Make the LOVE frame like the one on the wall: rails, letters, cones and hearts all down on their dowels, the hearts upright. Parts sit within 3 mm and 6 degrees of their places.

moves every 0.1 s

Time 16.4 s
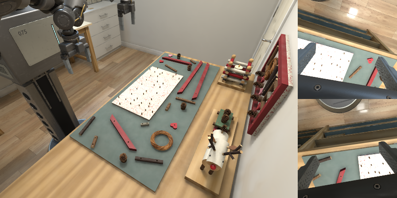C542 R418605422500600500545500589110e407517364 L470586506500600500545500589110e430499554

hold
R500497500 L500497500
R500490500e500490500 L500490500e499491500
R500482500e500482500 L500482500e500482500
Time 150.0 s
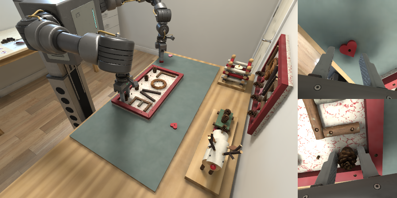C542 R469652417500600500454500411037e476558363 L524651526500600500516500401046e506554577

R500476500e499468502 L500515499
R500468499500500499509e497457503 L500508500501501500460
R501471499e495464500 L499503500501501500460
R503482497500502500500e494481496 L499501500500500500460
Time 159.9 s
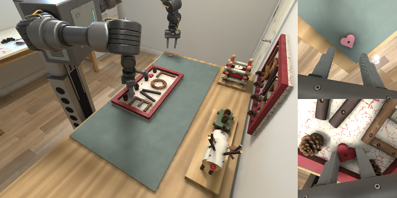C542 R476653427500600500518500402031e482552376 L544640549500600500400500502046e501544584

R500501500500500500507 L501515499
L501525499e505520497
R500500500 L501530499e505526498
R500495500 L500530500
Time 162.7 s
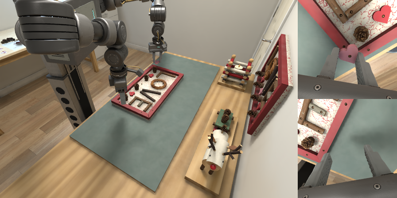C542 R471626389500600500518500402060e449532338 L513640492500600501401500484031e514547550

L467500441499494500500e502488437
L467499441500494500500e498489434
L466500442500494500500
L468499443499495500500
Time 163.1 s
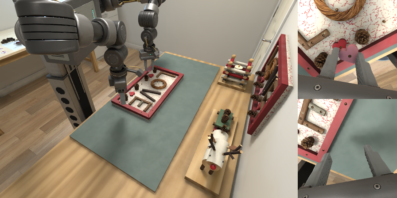C542 R471626389500600500518500402060e449532338 L501639471500600501403500477031e513544524

L471500447499495500500
L477501458500496500500
L483503471500497500500
L491511485
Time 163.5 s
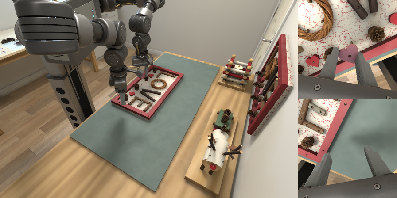C542 R471626389500600500518500402060e449532338 L491640452500600501404500471031e509546505

L496521494
L500523499
L501518501
L500510501
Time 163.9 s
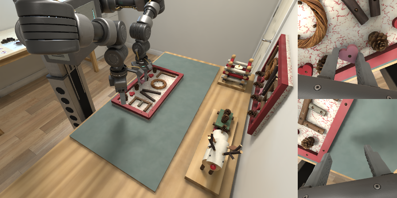C542 R471626389500600500518500402060e449532338 L491648452500600500404500471031e509552503

hold
hold
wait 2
L501501500
L501503500
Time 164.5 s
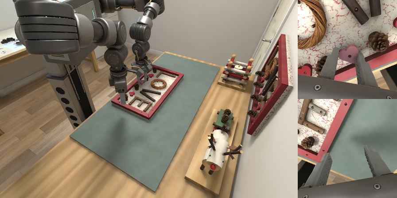C542 R471626389500600500518500402060e449532338 L491649452500600500404500471031e509553503

L500504501
L500505501
L500505501
L500506500
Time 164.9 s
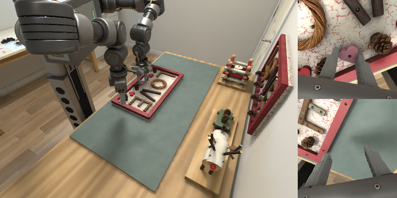C542 R471626389500600500518500402060e449532338 L491651452500600500404500471031e509555503

L500506500
L500506500
L500504500
hold
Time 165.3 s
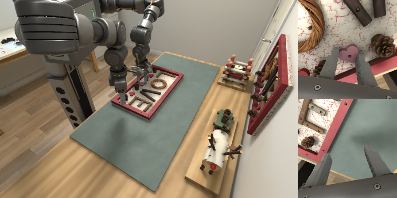C542 R471626389500600500518500402060e449532338 L491653452500600500404500471031e509556502

hold
L500500500499500500510
L500500500500500500507
hold
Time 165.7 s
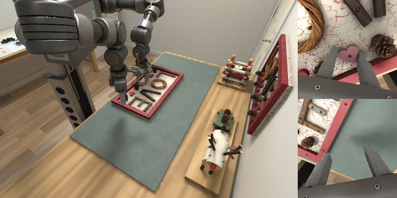C542 R471626389500600500518500402060e449532338 L491653452500600500404500471038e509556503

L500500500500500500500
hold
L500495501
L500488501
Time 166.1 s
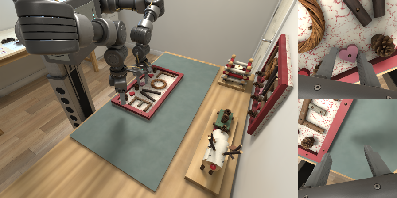C542 R471626389500600500518500402060e449532338 L491653452500600500404500471038e510556503

L499475501
L495463502500500500523
L484455506e496462504
L472454512e492451503
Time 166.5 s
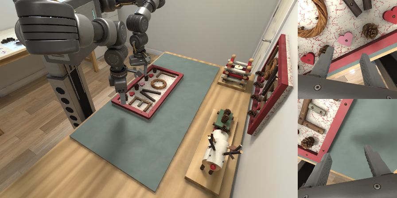C542 R471626389500600500518500402060e449532338 L487637453500600499404500471056e509546505

L461462518e490456501
L457473520e491470499
L465484516
L480492509
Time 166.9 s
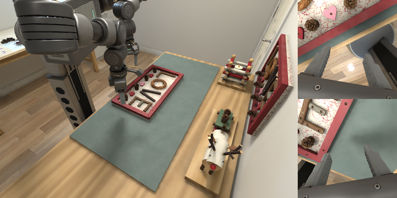C542 R470626389500600500518500402060e449532338 L472627460501600499404500471061e506532504

L491497504
hold
hold
hold
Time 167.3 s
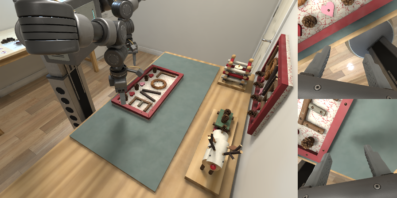C542 R471626389500600500518500402060e449532338 L471626461500600500404500471061e505531504

hold
hold
hold
hold
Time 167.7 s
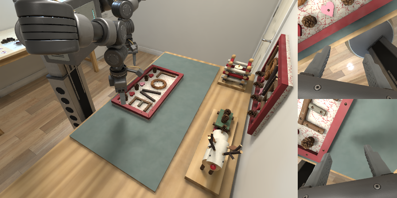C542 R471626389500600500518500402060e449532338 L471626461500600500404500471061e505531504

hold
hold
hold
hold
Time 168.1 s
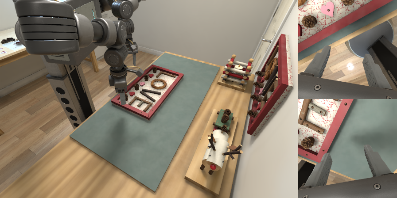C542 R471626389500600500518500402060e449532338 L471626461500600500404500471061e505531504

done
